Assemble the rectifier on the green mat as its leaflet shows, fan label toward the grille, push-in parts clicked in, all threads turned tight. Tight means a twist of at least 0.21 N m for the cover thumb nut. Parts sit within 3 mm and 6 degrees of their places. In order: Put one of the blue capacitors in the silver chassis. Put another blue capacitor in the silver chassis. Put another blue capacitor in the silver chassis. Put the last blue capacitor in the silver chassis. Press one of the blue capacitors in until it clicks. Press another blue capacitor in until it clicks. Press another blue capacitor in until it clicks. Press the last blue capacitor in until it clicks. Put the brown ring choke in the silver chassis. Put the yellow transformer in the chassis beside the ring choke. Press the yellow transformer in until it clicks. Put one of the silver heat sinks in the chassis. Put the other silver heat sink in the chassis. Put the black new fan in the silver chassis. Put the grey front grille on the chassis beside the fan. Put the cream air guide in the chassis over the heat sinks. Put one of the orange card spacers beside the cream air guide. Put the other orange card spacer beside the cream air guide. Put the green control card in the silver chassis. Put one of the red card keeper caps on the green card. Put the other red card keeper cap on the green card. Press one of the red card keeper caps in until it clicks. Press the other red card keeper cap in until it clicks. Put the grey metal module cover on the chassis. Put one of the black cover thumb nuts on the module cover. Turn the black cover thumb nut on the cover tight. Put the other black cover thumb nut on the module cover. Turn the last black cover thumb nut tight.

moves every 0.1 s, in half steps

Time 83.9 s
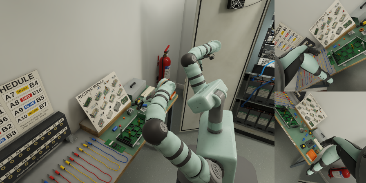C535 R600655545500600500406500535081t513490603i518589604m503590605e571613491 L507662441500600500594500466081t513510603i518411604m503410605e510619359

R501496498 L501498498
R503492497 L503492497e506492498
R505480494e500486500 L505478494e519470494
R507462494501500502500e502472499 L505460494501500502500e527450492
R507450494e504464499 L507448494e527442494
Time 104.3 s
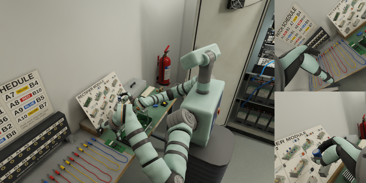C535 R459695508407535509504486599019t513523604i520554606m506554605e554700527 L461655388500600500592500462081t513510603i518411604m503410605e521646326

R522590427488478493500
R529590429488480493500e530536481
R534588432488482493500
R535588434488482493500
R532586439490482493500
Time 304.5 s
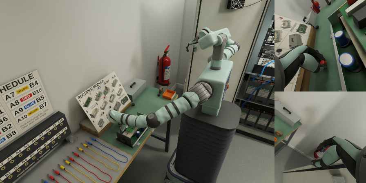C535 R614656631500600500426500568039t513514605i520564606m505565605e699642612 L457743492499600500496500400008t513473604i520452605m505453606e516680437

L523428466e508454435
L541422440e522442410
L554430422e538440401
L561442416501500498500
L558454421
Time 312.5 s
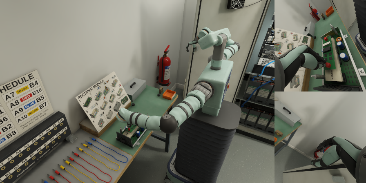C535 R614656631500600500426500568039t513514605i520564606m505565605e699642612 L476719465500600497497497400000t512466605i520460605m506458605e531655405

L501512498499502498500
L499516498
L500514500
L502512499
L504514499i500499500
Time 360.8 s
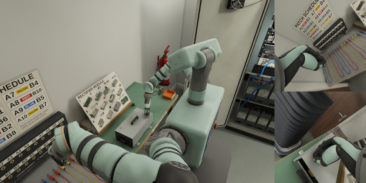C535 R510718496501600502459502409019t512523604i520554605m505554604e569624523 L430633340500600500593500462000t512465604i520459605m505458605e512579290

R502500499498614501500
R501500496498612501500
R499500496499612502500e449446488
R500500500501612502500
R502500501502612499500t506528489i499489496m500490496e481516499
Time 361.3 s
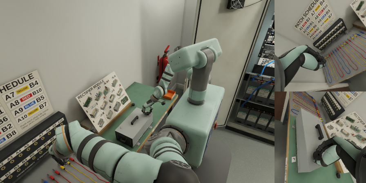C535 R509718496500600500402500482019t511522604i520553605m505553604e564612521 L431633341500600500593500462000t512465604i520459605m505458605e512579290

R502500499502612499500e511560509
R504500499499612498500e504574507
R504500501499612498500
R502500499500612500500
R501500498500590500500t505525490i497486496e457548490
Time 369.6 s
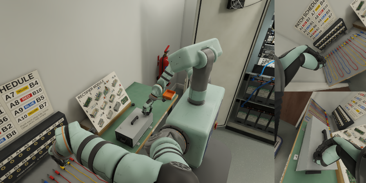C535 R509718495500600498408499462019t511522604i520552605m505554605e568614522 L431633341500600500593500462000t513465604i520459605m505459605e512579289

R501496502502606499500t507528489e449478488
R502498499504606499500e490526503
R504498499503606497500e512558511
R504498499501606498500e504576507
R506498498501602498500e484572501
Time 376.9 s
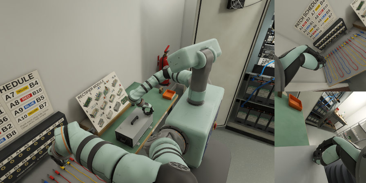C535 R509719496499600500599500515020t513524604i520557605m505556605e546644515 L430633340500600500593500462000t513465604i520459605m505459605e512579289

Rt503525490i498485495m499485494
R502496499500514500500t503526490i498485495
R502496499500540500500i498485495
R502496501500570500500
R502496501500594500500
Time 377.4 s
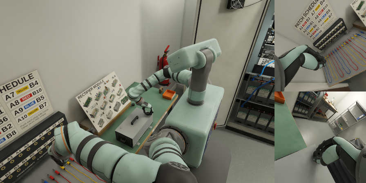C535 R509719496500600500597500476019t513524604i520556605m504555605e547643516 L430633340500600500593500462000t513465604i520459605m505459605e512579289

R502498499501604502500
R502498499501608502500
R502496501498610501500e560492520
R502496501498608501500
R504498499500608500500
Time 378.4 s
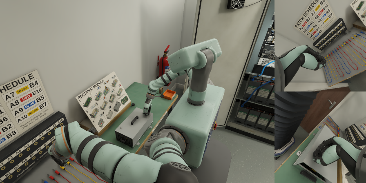C535 R510719496501600501434501425018t513524604i520556605m504554605e582637523 L431633340500600500593500462000t513465604i520459605m505459605e512579289

R502498499502584499500
R501498498500572500500
R503498495499562502500
R503498495499556502500e545544489
R501498496498562501500e555574482
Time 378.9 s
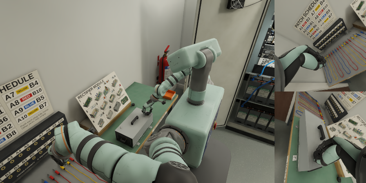C535 R510719496501600500402501479019t511524604i520555605m504554605e590635522 L430633341500600500593500462000t513465604i520459605m505459605e512579289

R503500495500582500500
R501498498502602499500
R499498498502610501500
R499498498502612501500t505526489
R499498498502612501500
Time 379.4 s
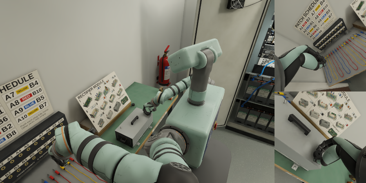C535 R510719496500600499428500569018t511524604i520555605m504554605e594660515 L431633340500600500593500462000t513465604i520459605m505459605e512579289

R499498498502610499500
R499498498501608498500
R498498499502602499500
R493494498502580501500e448636328
R496496499502562499500e444618293
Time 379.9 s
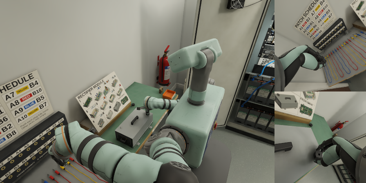C535 R509719496497600500509501600019t509523604i520554605m504555605e580694487 L431633341500600500593500462000t513465604i520459605m505459605e512579289

R502498499501544496500t509528489i498487496e450566342
R501498498
hold
hold
hold
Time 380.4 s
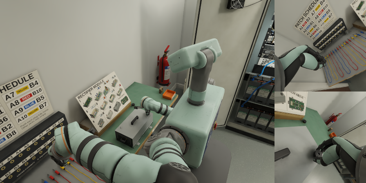C535 R509719496499600501523500597019t512524604i520555606m504554605e574702467 L430633340500600500593500462000t513465604i520459605m505459605e512579289

R500498500t503514496i499492498m501494498
Rt499500500i500499500m500501500
Rt499499500i500501500
Rt499499500i500501500m499501500
Rt500499500i500502500m500502500
Rt500498500i500502500m500503500
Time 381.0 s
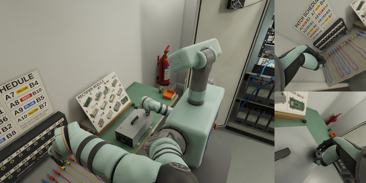C535 R509719496499600500522500597024t512521604i520558606m504557606e574702467 L430633340500600500593500462000t513465604i520459605m505459605e512579289

Rt501493500i500507500m501508500
Rt501494500i500505500
Rm501503500
Ri500500499
R502498501500486500500e516496518
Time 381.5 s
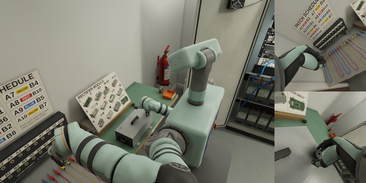C535 R509719496499600500521500598035t512515604i520563605m505563606e574702467 L430633340500600500593500462000t513465604i520459605m505459605e512579289

R502498501500460500500m501500500e543484556
R502496501500430500500e570456611
R502498501498406501500
R505500503498392501500
R505498503498388499500
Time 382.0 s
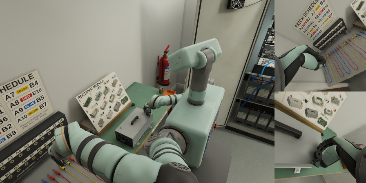C535 R509719496500600501446499584036t513515604i520563605m506563606e591685498 L431633340500600500593500462000t513465604i520459605m505459605e512579289

R504496499498386499500
R501496498498386499500
R501496498498388499500
R502496499496388501500
R501496502496392501500
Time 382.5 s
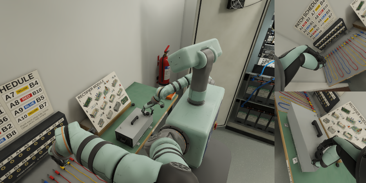C535 R510719495502600501400502493036t513515604i520563605m506563606e599653516 L431633340500600500593500462000t513465604i520459605m505459605e512579289

R500494506498404501500
R498494509498410501500
R497496505498402501500
R498494499498394501500
R499494496498388501500
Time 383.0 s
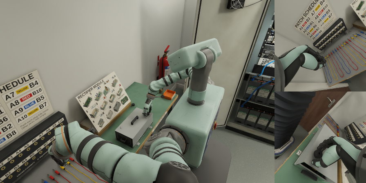C535 R510719496500600502447502415036t513515604i520563605m506563606e588645521 L430633341500600500593500462000t513465604i520459605m505459605e512579289

R499496496498388501500
R499496498498388499500
R499496498499388498500
R498496499502388499500
R499496498502388499500
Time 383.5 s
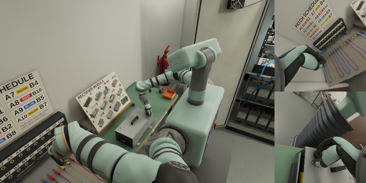C535 R509719496499600500547501412036t513515604i520563605m506563606e566651519 L430633341500600500593500462000t513465604i520459605m505459605e512579289

R501496498501386498500
R501496498501390498500
R499496498502408499500e450488487
R500496500502428499500
R502498499502458499500
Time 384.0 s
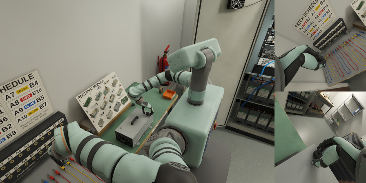C535 R509719496499600500597501477036t513515604i520563605m506563606e551649515 L430633340500600500593500462000t513465604i520459605m505459605e512579289

R502498499
hold
hold
Rt500503500i500498500m500496499
Rt500505500i500496500m500494499
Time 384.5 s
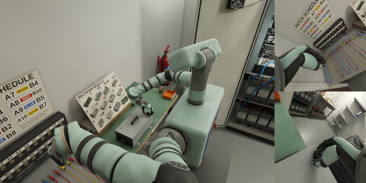C535 R509719496499600500598501479033t513517604i520562605m506561605e550649515 L430633340500600500593500462000t513465604i520459605m505459605e512579289

Rt500505500i500496500m500495500
Rt500504500i500496500m500496500
Rt500504500i500496500m500501500
Rt500504500i500496500m500501500
Rt500504500i500501500
Rt500503499i500498499m500498499
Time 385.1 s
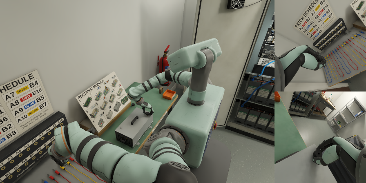C535 R509719496499600501598501479024t513523605i520558605m506559605e550649515 L430633340500600500593500462000t513465604i520459605m505459605e512579289

Rt501514496i499493498m499493498
Rt503523492i498487497m499488496
R504496499500504500500t503522491
R504496499500528500500t502517494i499490497m500493497
R502498501500556500500
R504498501500584500500
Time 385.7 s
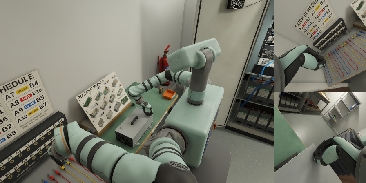C535 R509719496500600501591500458020t512525604i520557605m505556604e552649516 L430633340500600500593500462000t513465604i520459605m505459605e512579289

R504496499501602502500t503518494m500493498
R504496499499610502500t504521492i498489497m500491497
R504498499498612501500t504524491i498488497m500490497
R504498499498610501500t504525490i498487496m500490496
R504496499501610502500
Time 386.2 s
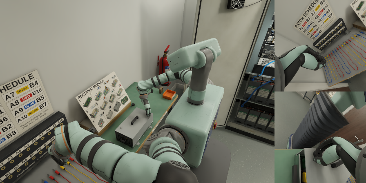C535 R509719496500600501512500401019t512525604i521556605m506556604e570649520 L430633341500600500593500462000t513465604i520459605m505459605e512579289

R503498497501612502500m499490496e588480508
R503498497500612500500
R504498499500610500500
R502498499501606502500
R501498498501594502500
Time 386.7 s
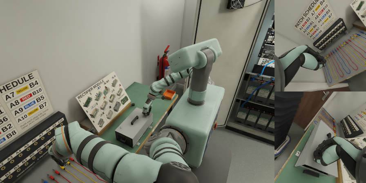C535 R510719496502600501420502440019t512525604i521556605m505556604e590642522 L431633340500600500593500462000t513465604i520459605m505459605e512579289

R502498493499582502500e538516489
R500498494499582502500e553566474
R501498496501594502500
R499498498501608502500t507525489
R499498498502612501500
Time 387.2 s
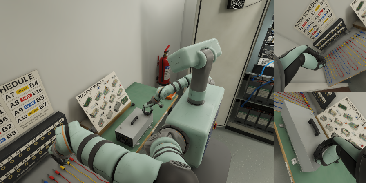C535 R510719496501600499403501523019t511525604i521556605m505556604e600657515 L431633341500600500593500462000t513465604i520459605m505459605e512579289

R498498499502612501500
R498498499502614501500
R496498499502614499500
R496496499502612499500e423636364
R496496501502606499500
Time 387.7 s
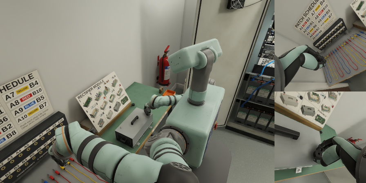C535 R510719496498600499473501596019t512524604i521556605m505555604e588690492 L431633340500600500593500462000t513465604i520459605m505459605e512579289

R496496501501590498500e409592316
R498496501501568498500e417554343
R500498500501536498500
R500498500501512498500t507526490m500491497
hold
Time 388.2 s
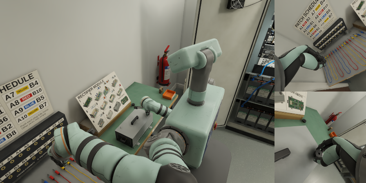C535 R509719496499600500525500597019t511525603i521556605m505556604e573703461 L430633340500600500593500462000t513465604i520459605m505459605e512579289

hold
R500496500499498498500t505518494i498491497m500494497
Rt501506498i499497499m500498499
R499498502t499499500i500501500m500501500
Rt499499500m500501500
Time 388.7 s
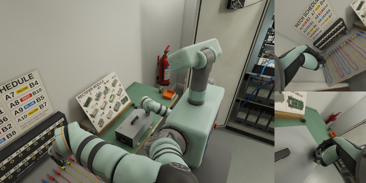C535 R509719496499600500525500597021t512523604i520557605m505556605e572703461 L430633340500600500593500462000t513465604i520459605m505459605e512579289

Rt500499500i500502500m500502500
Rt500499500i500502500m500503500
Rt500493500i500506500m500506500
Rt501493500i500504500m500506500
Rt501495500m501503500
hold
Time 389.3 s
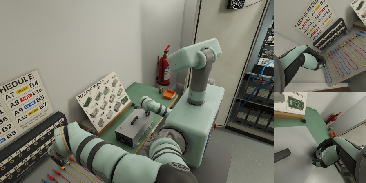C535 R509719496500600500524500597035t512516604i521563605m505563605e572703461 L430633340500600500593500462000t513465604i520459605m505459605e512579289

R502498499500494500500
R502498499500470500500m500500501
R502496501500444500500e561482582
R503496503500418500500
R503498503498400501500
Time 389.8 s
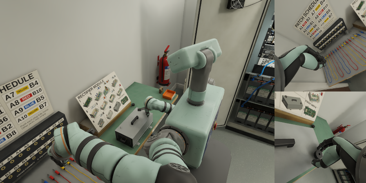C535 R509719496500600501485499599035t512515604i521563605m505563606e584698479 L430633340500600500593500462000t513465604i520459605m505459605e512579289

R505500503498394501500
R504498501498394501500
R502496499498394499500
R502496499498392499500
R502496499498392501500
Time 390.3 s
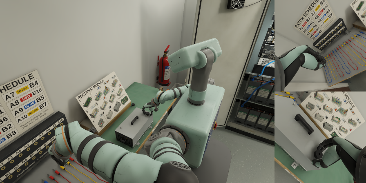C535 R510719496501600500409501541035t512515604i520563605m505563606e601667509 L431633340500600500593500462000t513465604i520459605m505459605e512579289

R500496500498394501500
R501496502498398501500
R500496506498402501500
R500496508498404501500e458464521
R497494505498402501500
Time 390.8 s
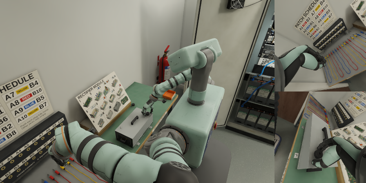C535 R510720496501600501414502449035t512515604i520563605m505563606e595647520 L430633341500600500593500462000t513465604i520459605m505459605e512579289

R498494499498396501500
R499494498498394501500
R499496498498394501500
R498496499499394498500
R498496499501392498500
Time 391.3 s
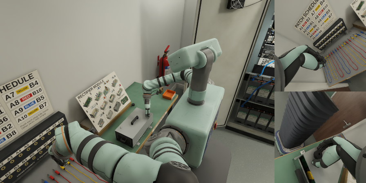C535 R510719496500600500495500400035t512515604i520563605m505563606e576653520 L430633341500600500593500462000t513465604i520459605m505459605e512579289

R500496500502392499500
R500496500502394499500
R500496500502394499500
R502496499501408498500
R502498499501426498500e454486491
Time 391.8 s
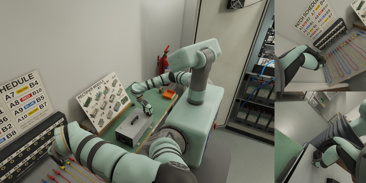C535 R509719496499600500579500439035t512515604i520563605m505563606e557653516 L430633340500600500593500462000t513465604i520459605m505459605e512579289

R502498499502456499500
R502496499502484499500
R502498499
hold
Rt501501501i500499501m500498500
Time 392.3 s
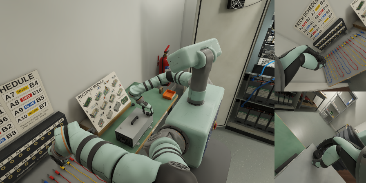C535 R509719496500600501590500456035t512515604i520563605m505563606e553651516 L430633340500600500593500462000t513465604i520459605m505459605e512579289

Rt501505501i500496501m500494500
Ri500495500
Rt500505500i499493500m500494500
Rt500506500i499493500m500494500
Rt500505500i500496500m500499500
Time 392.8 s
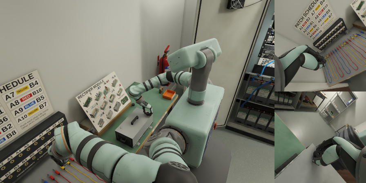C535 R509719496500600501590500456023t513521605i520557606m505557606e553651516 L430633340500600500593500462000t513465604i520459605m505459605e512579289

Rt500502499m500497499
Rt501513496i499492498m500492497
Rt502523492i498487496m499487495
Rt503528489i497484494m499485493
R502496499500502500500
R502496499501534502500t502527489i498484494
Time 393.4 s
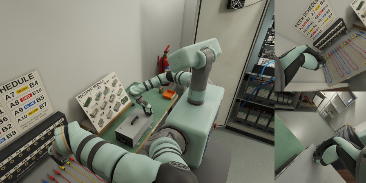C535 R509719496500600501588500453019t514523604i520555606m505555605e553651516 L430633341500600500593500462000t513465604i520459605m505459605e512579289

R502496499501574502500t502526490i498485495m500486494
R502496499498592501500t501519494i498489497m500489496
R502496499498598501500t501521493
R502498499500598500500i498488496
R502498499501598502500
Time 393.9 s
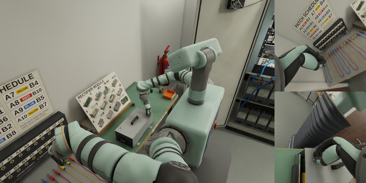C535 R510719496501600501519501402019t512523604i520554606m505555606e568652519 L430633341500600500593500462000t513465604i520459605m505459605e512579289

R502498499501598502500t502524491i498487495m499487494
R502498499501598502500t503527490i498486495m499486494
R502498499498598501500t504528489i498485495m499485494
R500498500498596501500
R502498499501596502500i497486495e552466501
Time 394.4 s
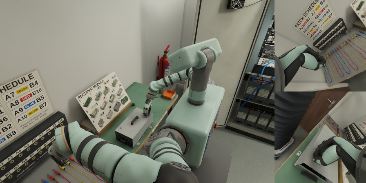C535 R510719496501600500432501427019t512523604i521554605m504555606e588649520 L431633340500600500593500462000t513465604i520459605m505459605e512579289

R502498501502594501500
R502498499500590500500e540498493
R501500498498588501500e546544478
R501500498501592502500
R502498499502596501500
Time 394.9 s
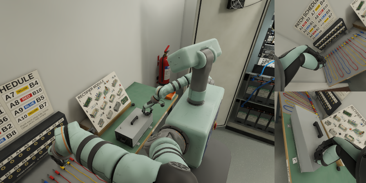C535 R510719495501600499400501505018t508524604i520553605m505556606e600653517 L430633340500600500593500462000t513465604i520459605m505459605e512579289

R501498502502596501500t508527489m500483492
R501498504502588501500
R503498503502578499500t511527489
R503498503502572499500
R503498503502566499500t513527489
